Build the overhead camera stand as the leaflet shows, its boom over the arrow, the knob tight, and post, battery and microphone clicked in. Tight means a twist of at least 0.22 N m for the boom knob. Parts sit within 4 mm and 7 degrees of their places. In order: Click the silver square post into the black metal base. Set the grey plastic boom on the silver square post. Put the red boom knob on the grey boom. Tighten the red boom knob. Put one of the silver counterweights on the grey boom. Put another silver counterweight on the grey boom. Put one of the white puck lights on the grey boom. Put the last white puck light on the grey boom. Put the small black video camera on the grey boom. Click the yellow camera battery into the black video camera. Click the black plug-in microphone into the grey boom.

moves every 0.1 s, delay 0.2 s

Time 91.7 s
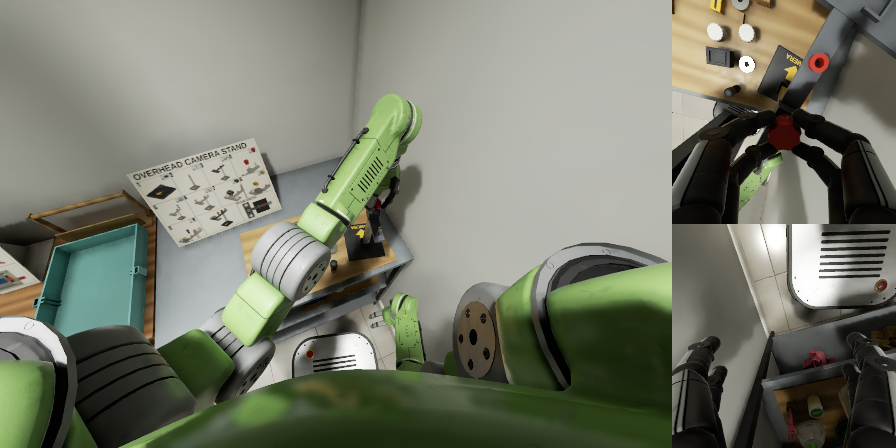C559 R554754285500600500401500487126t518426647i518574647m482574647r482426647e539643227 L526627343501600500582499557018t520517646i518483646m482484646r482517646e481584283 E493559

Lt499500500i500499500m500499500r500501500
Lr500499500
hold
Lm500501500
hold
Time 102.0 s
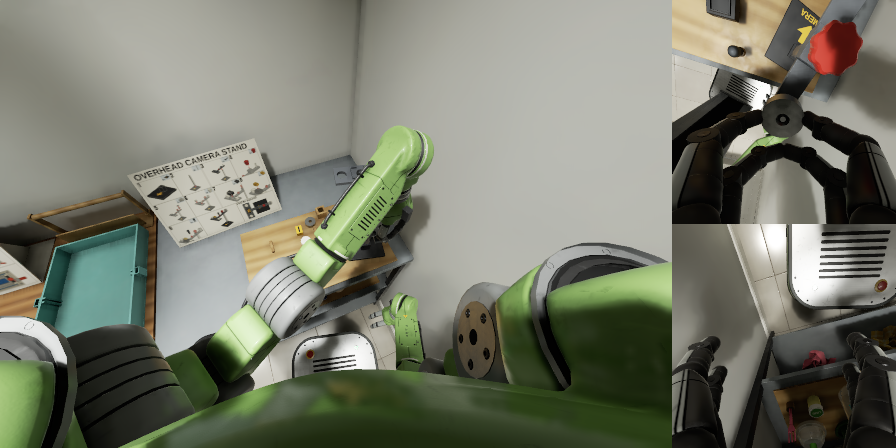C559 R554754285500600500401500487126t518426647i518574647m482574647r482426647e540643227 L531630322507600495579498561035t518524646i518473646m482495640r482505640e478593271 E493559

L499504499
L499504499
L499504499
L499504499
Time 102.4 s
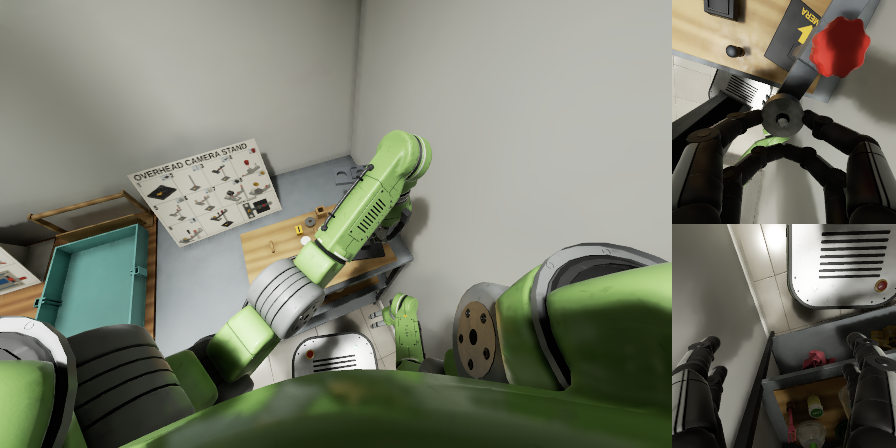C559 R554754285500600500401500487126t518426647i518574647m482574647r482426647e539643227 L531632322507600496579498561035t519524646i518473646m482495640r482505640e478595271 E493559

L499505499
L498505499
L498504499
L499504499
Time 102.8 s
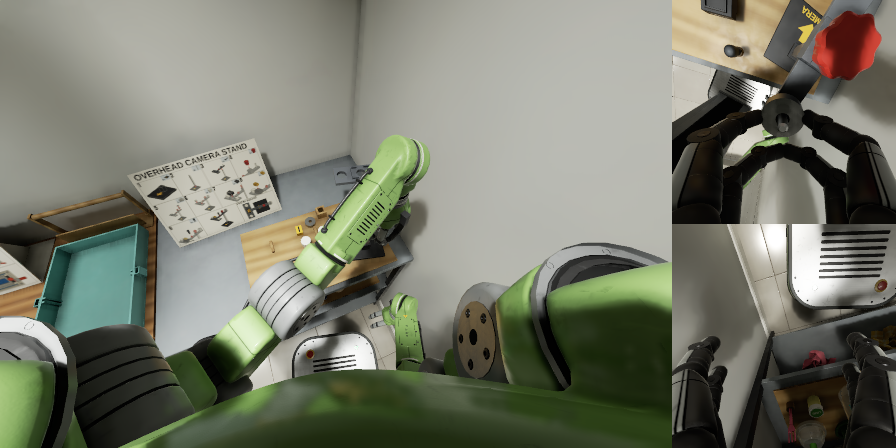C559 R554754285500600500401500487126t518426647i518574647m482574647r482426647e540643227 L531634322507600495579498561035t519524646i518473646m482495640r482505640e478596271 E493559

L499504499
hold
hold
L499501499
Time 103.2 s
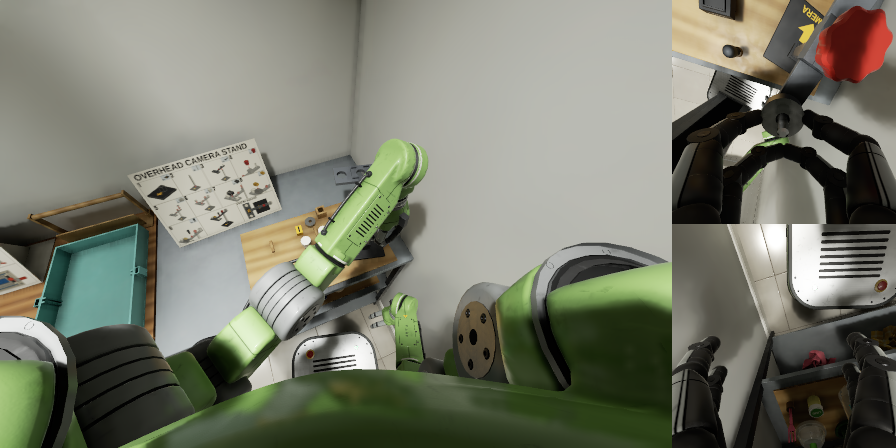C559 R554754285500600500401500487126t518426647i518574647m482574647r482426647e540643228 L531636322507600496579497561035t519524646i518473646m482495640r482505640e477598271 E493559

hold
Lt499470487i500543479m500523486r500477486
L499500499t500489497i500517496m500509496r500491496
L499499499t500501500i500500501m500500501r500500501
L499499499t500501500i500499500m500499500r500501500
L499499499t500501499i500499499m500499499r500501499
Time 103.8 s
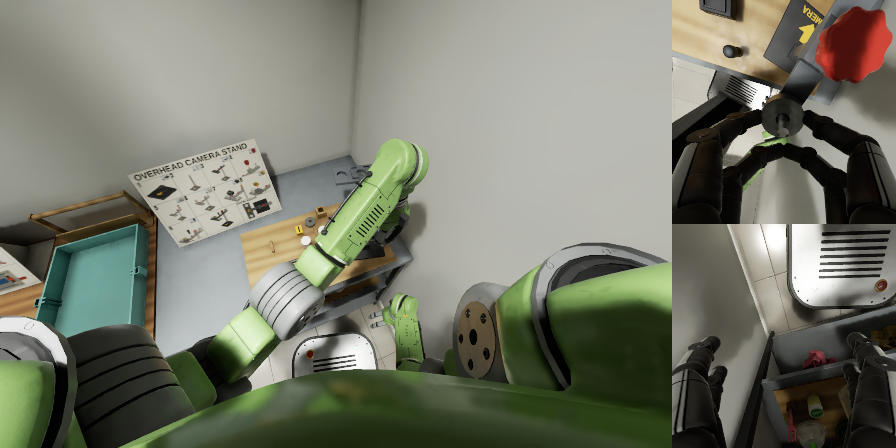C559 R554754285500600500401500487126t518426647i518574647m482574647r482426647e540643228 L531636322506600496579498561037t519525646i518472647m482495641r482506641e478598271 E493559

Lt500501499i500499499m500499499r500501499
Lt500505500i500495500m500492501r500508501
Lt500510500i500491500m500480504r500519504
Lt500507500i500493500m500479505r500521505
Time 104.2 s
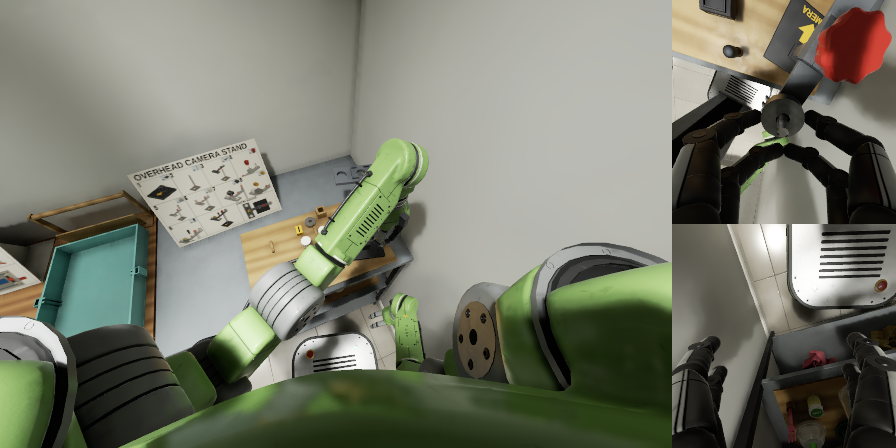C559 R554754285500600500401500487126t518426647i518574647m482574647r482426647e540643227 L531636322506600496579498561042t519527646i518469646m482493641r482508641e478598271 E493559

Lt499502500i500498500m500483504r500517504
Li500503500m500490502r500510502
Li500504500r500505501
Lm500497501
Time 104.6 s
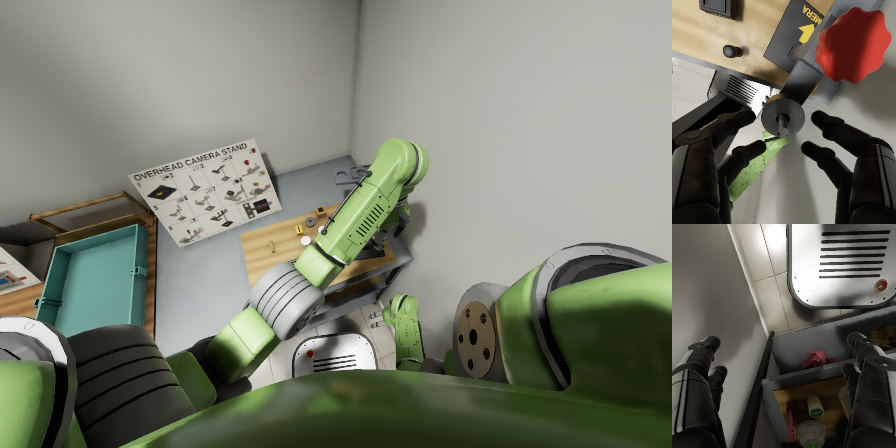C559 R554754285500600500401500487126t518426647i518574647m482574647r482426647e540643227 L531635322507600496579497561056t519535646i518463647m482473645r482527645e478598271 E493559

L499498499t500499500i500502500
L499489499
L499477501i500501500
L498467509500497500500
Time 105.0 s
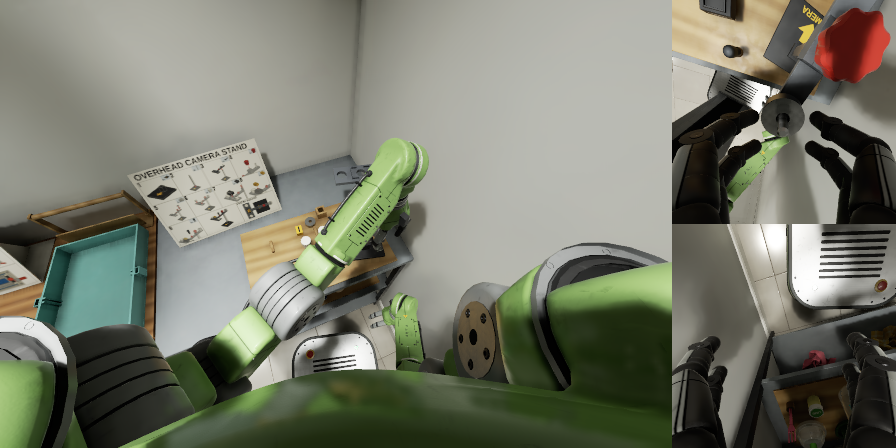C559 R554754285500600500401500487126t518426647i518574647m482574647r482426647e540643227 L531635322507600496579498561051t518533646i518466647m482467647r482532646e478597271 E493559

L496463519500492500500
L488467529499487501500
L478476534499482502500
L467490534500479502500
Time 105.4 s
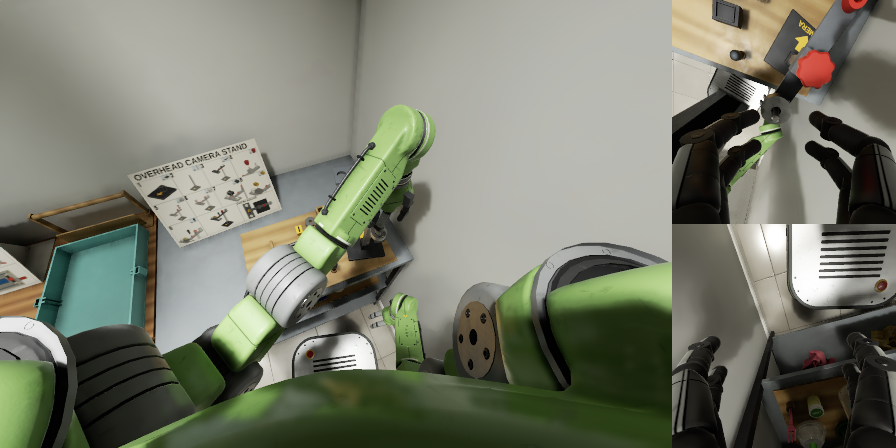C559 R554754285500600500401500487126t518426647i518574647m482574647r482426647e540643228 L530621328507600496574498567050t518533646i518467647m482467647r482532646e479588275 E493559

L459503530500477502500
L456514524500477501500
L457521520500477502500e482517507
L459527519500476502500e483517504
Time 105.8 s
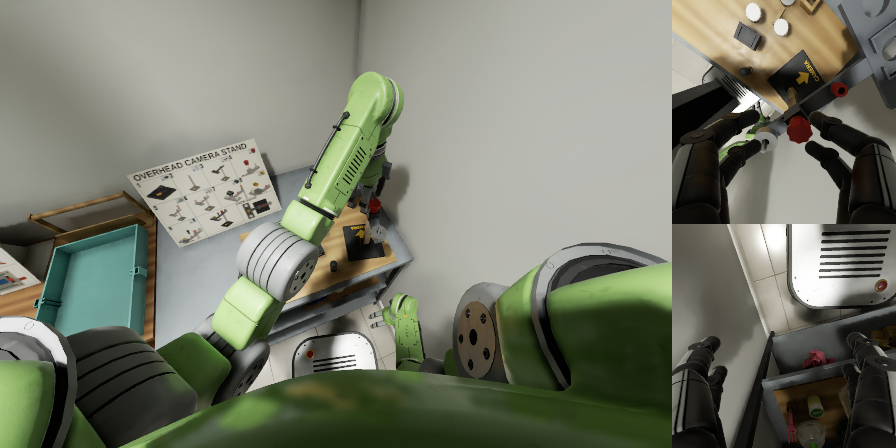C559 R554754285500600500401500487126t518426647i518574647m482574647r482426647e539643227 L516619342505600496549501587050t518533646i518467647m482467647r482532646e476583282 E493559

L463531518500477502500e484517502
Re500501499 L465535517501477502500e486522503
L467537517501477502500
L469539516501477502500
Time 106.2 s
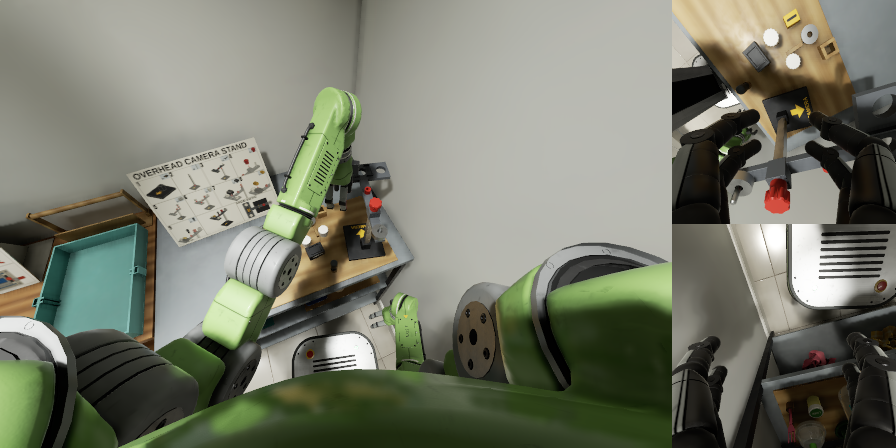C559 R554753285500600500401500487126t518426647i518574647m482574647r482426647e540643227 L500630350504600497517502599050t518533646i518467647m482467647r482532646e469589284 E493559

L471541516500476502500
L474542516501476501500
L476543516501477501500
L478543516501477501500
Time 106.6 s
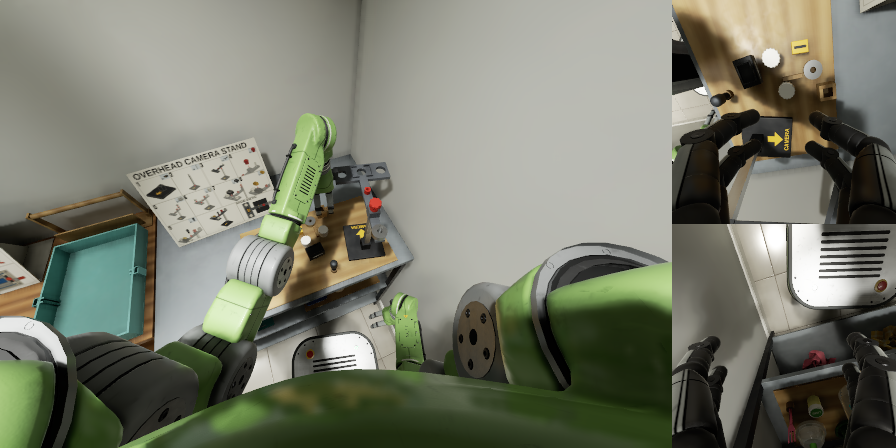C559 R554753285500600500401500487126t518426647i518574647m482574647r482426647e540643227 L487648358502600498482502598050t518533646i518467647m482467647r482532646e464601287 E493559

L479543517502478501500
L480543516502481501500
L482541515502486501500
L486533513502492500500
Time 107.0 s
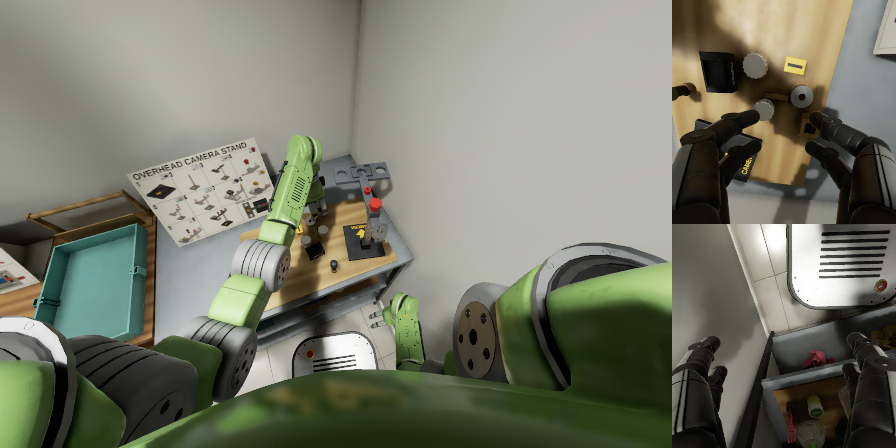C559 R554753285500600500401500487126t518426647i518574647m482574647r482426647e540643226 L478667366501600499451501587050t518533646i518467647m482467647r482532646e460611291 E493559

L490524509501496500500
L495512504
hold
hold
